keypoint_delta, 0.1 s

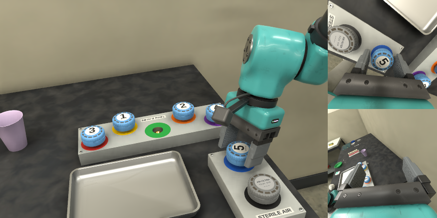R 181 136 786, -98 15 15, 16 8 98, 94. L 122 380 450, -22 97 -13, -55 -1 83, 59. Camera 442, -3 53 85, 100 6 0

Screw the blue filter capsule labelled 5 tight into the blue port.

R500500500 L488501511498501448551499507
